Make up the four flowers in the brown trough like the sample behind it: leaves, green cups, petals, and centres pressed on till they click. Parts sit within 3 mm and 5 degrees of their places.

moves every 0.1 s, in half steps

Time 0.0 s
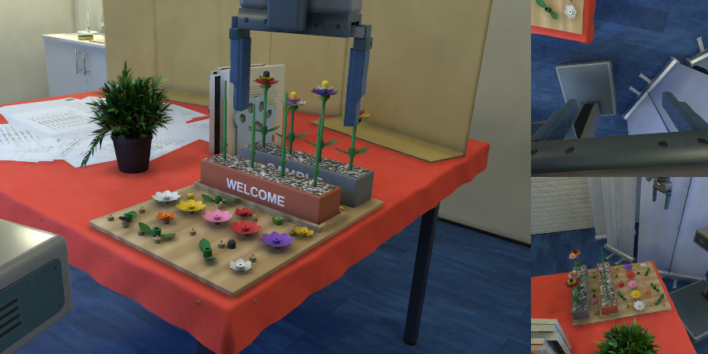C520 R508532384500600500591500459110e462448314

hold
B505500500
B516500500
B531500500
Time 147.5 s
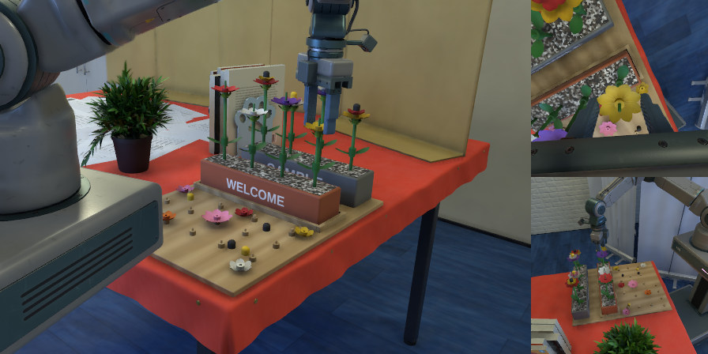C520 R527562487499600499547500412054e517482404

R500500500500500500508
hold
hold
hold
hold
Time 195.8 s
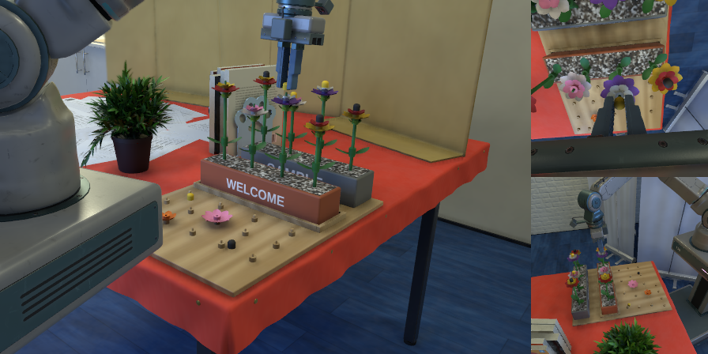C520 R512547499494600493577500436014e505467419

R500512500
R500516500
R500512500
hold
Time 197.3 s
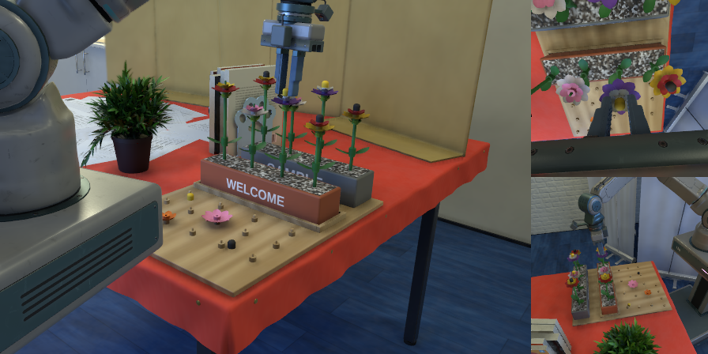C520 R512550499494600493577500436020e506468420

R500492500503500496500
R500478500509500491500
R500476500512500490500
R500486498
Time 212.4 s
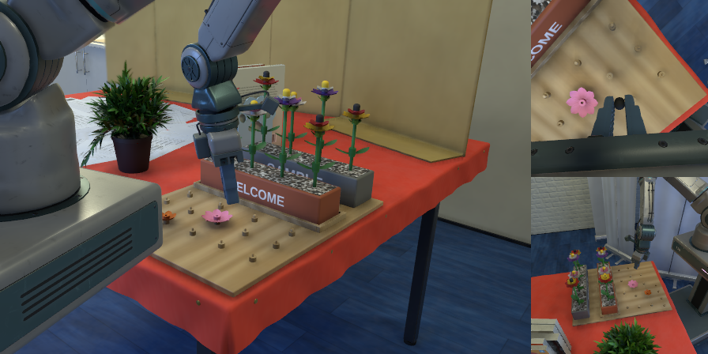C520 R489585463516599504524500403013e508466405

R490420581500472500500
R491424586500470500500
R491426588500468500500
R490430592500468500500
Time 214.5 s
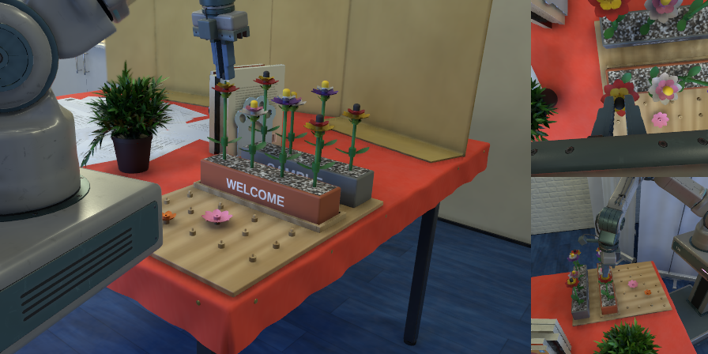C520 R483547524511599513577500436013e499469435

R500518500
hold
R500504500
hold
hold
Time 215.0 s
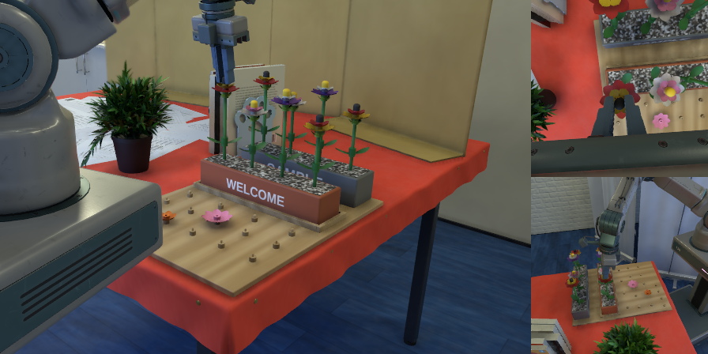C520 R482549524511599513577500436013e499469436

R500502500500500500506
hold
hold
hold
R500496500495500503500
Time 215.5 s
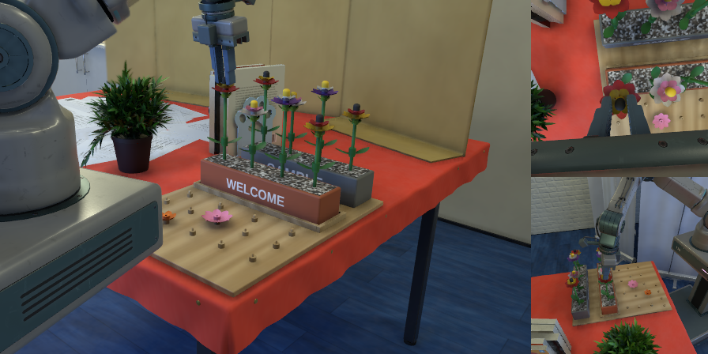C520 R482549524511599513577500436019e499469436

R500488500486500510500
R500484500481500515500
R498484500481498515500
R498488498488498510500
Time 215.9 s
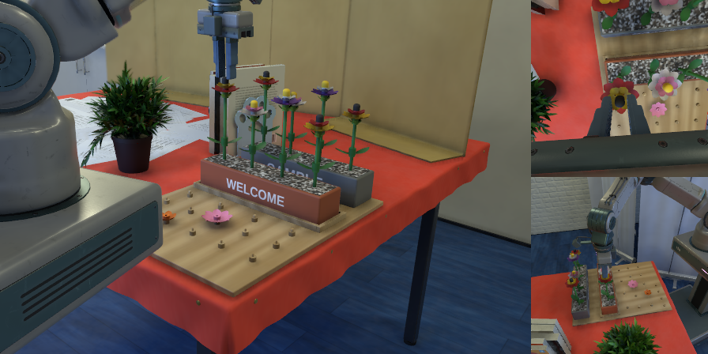C520 R482546524501600501577500437019e499473439

R500494500495500503500
R500496500
hold
hold
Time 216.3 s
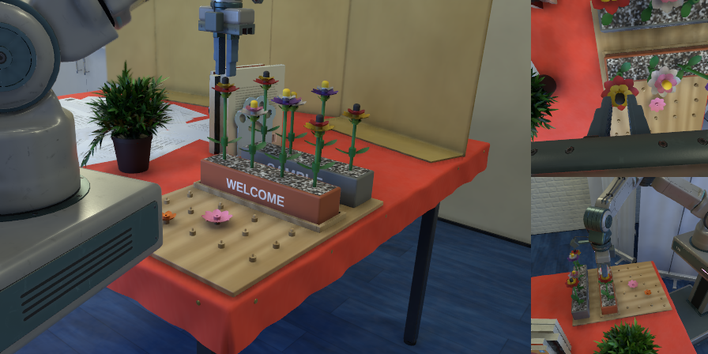C520 R482545524500600499577500437019e499473440

R500500500500500500481
hold
hold
hold
hold
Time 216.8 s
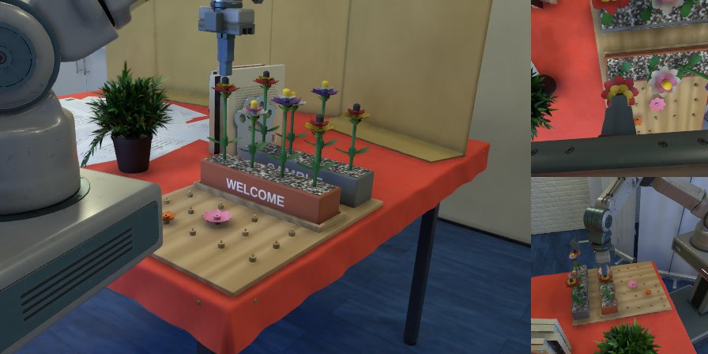C520 R482546524500600499577500437000e499473440

R500504500
R500510500
hold
hold
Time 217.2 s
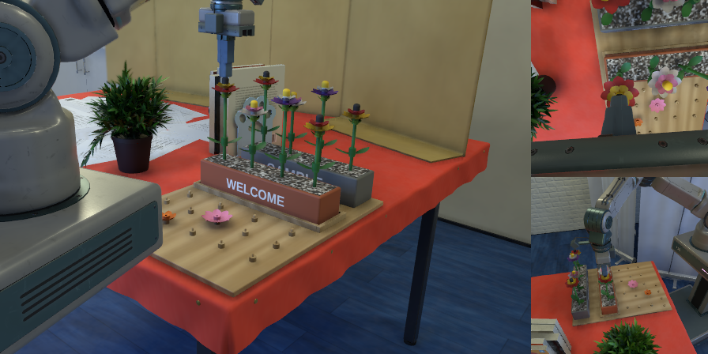C520 R482546524500600499577500437000e499474440

R500514500
R500522500
R500528500
R500534500
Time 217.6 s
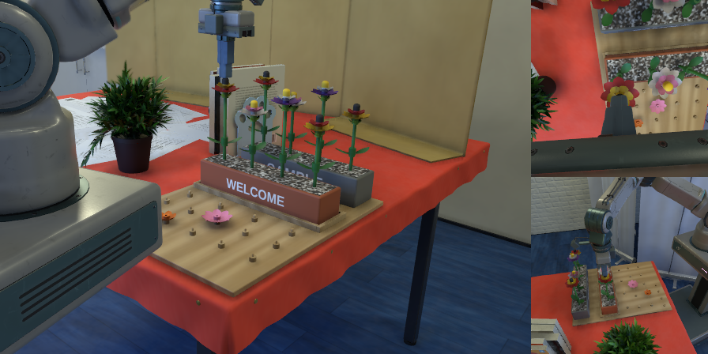C520 R482547524500600500577500437000e499474440

hold
hold
R499490494
R496446487498500502540e496478483
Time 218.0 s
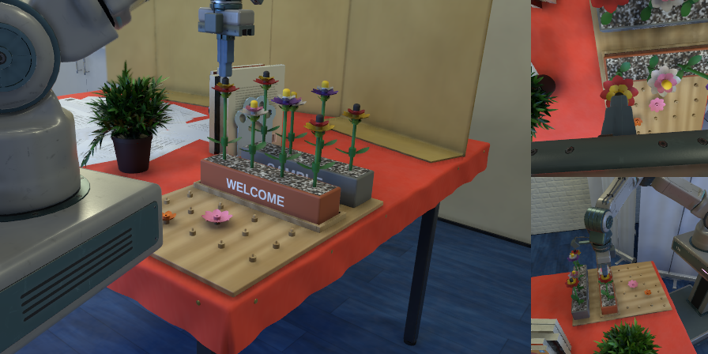C520 R482545524500600499577499437000e499473440

R490406474500500502540
R486394457500500500540
R486412459500500500530
R488436470
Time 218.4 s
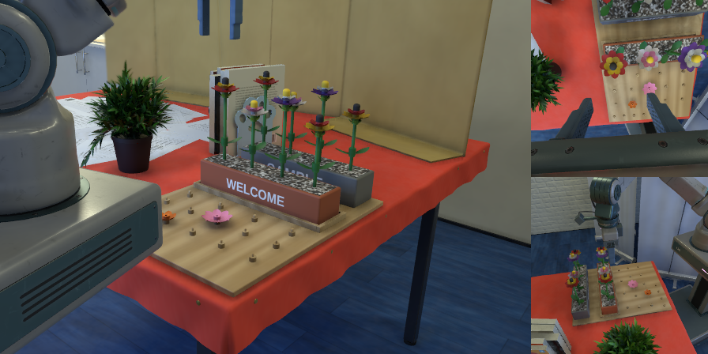C520 R479524516500600500577500437070e497463432

R492466485
R497490495
hold
hold
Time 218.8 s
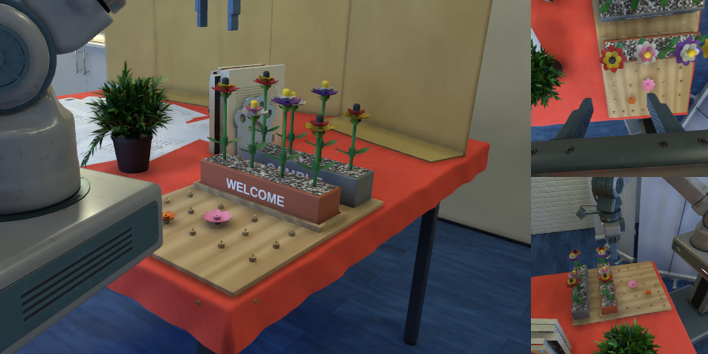C520 R479522515499600499577500437070e496461430

R505528491507508495460
R513558482514516488460
R518580474519524481460e506484458
R518594474524530473473e495478467
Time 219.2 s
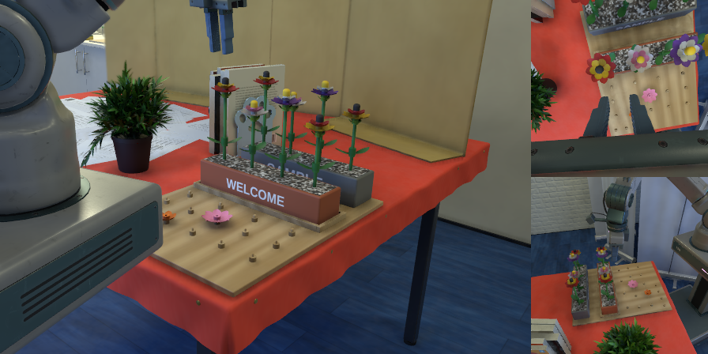C520 R482535511512599510568499426011e497459424

R516598474527532470500e480472485
R516590474525532469500e469472507
R518588474523534467500e467482533
R520590475520534465500
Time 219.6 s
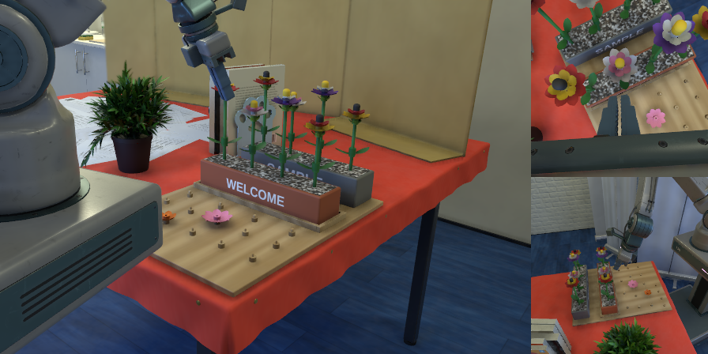C520 R485553506536591520550499413004e492454425

R522594473518534464500e499542573
R524594473515530466500e533586574
R525578482512524474500e544598559
R520556489509516483500e535582538
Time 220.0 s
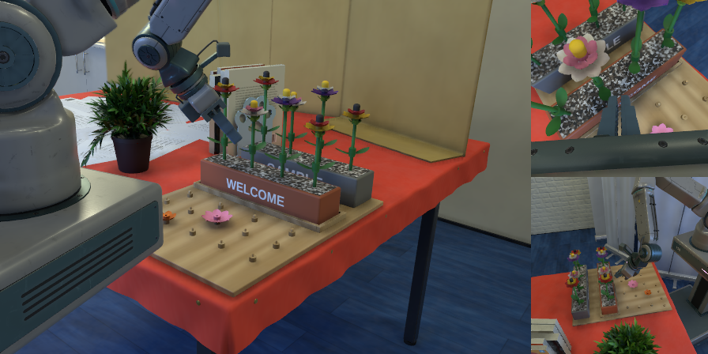C520 R490574501562576518529500404004e496468440

R511530494503508490500e519546519
Re505516507
hold
hold
hold
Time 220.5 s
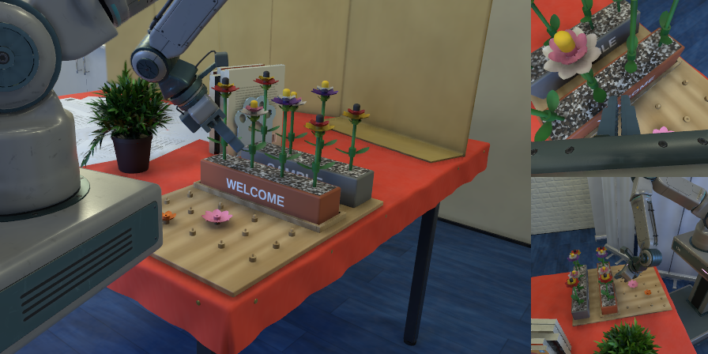C520 R491576500564574518527500404004e498474442

R500500500
R506506501e510514498
R516518504e525536494
R521524505e529542492
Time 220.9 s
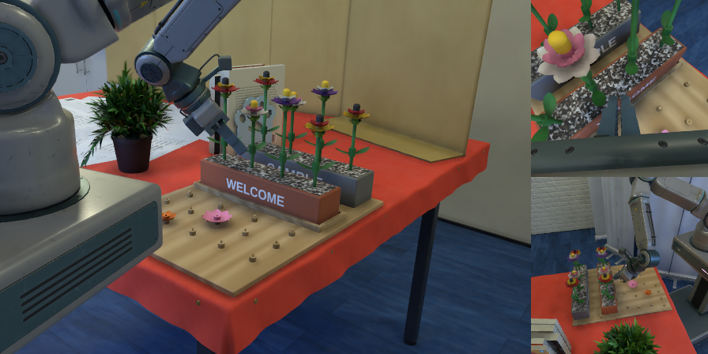C520 R493579501564575518527500404004e501478442

R519522505
R513516506
R506510511
R500504514
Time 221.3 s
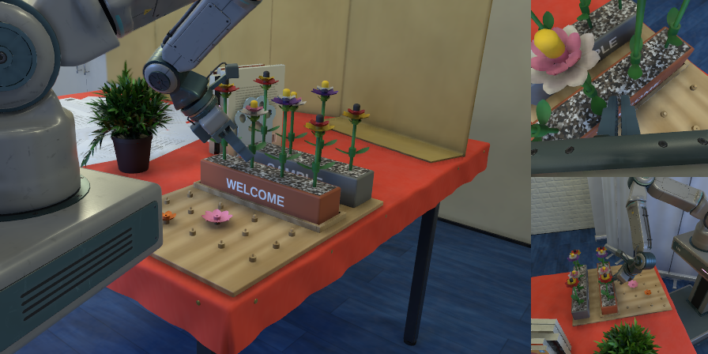C520 R496582503564575518527500404004e503482442

R496500514
R496500512
R496500512
R497500510
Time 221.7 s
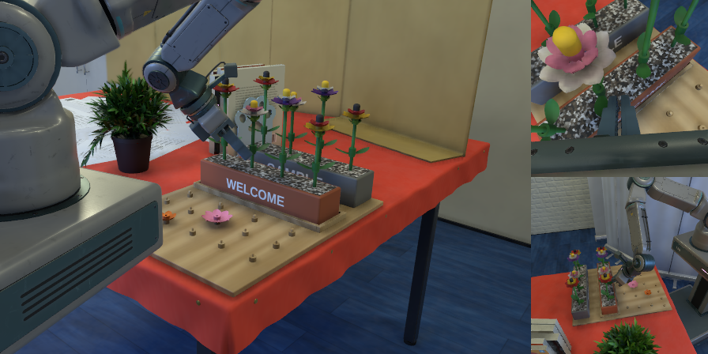C520 R495582505564575518527500404004e503483443

R497500508
R499500504
hold
hold
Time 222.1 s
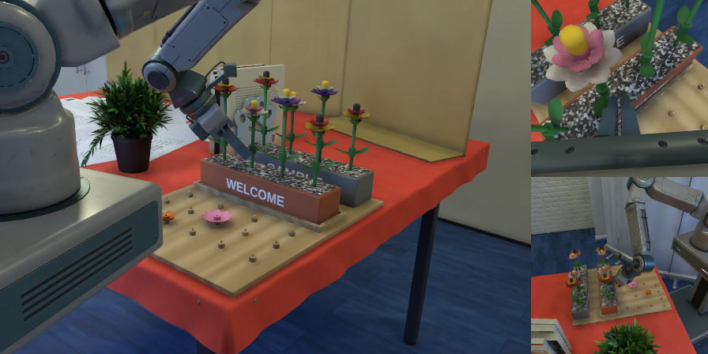C520 R495582506564575518527500404004e502484444

R500500502
hold
R500500502
hold
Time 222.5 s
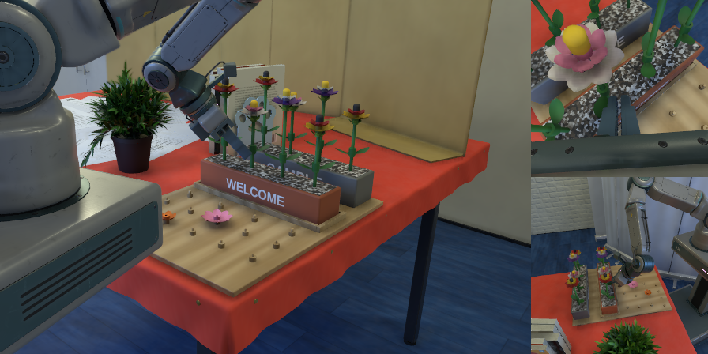C520 R495582506564575518527500404004e502484444

hold
R497496495
R492488489
R478472485
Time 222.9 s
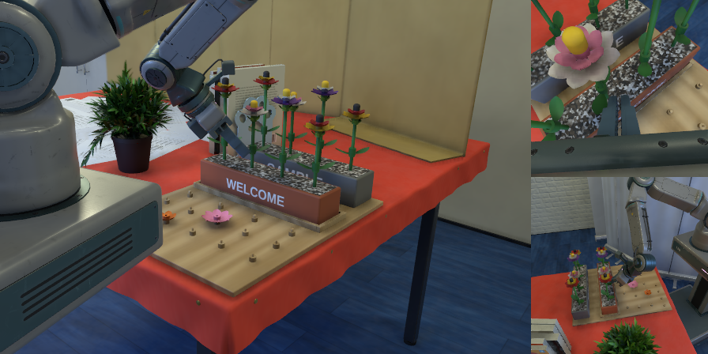C520 R494581505564574518527500404004e502483444

R464456482500500500536
R452438483
R446426482500502500540
R448418484500502500530e468438487
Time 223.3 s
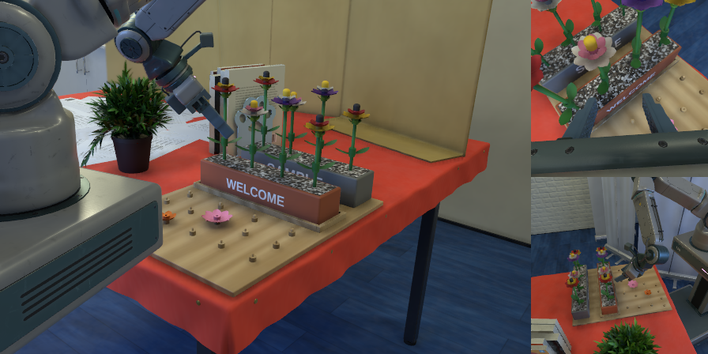C520 R483566501564574518526500404070e498474442

R455422489
R473452494
R492484497
hold
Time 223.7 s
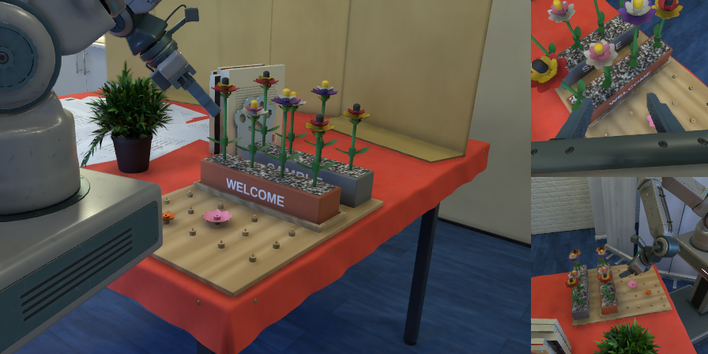C520 R478557500564574518526500403070e494466440

hold
hold
hold
hold
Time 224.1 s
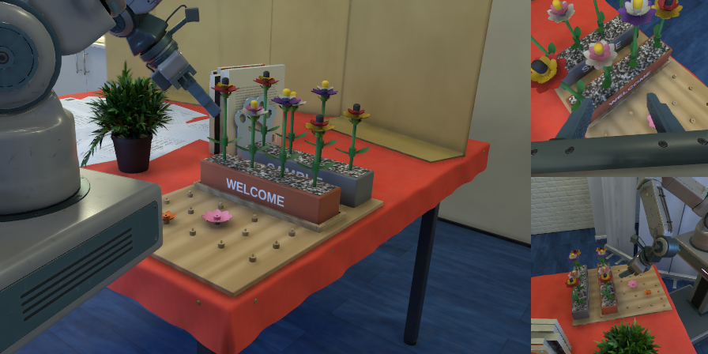C520 R478557500564574517526500403070e494466440

hold
hold
hold
hold
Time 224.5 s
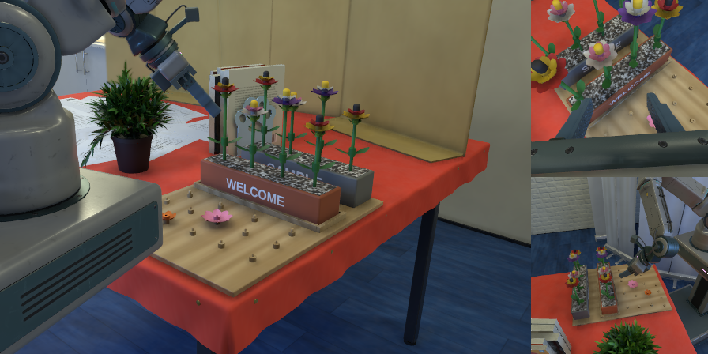C520 R478557500564574517526500403070e494466440

done
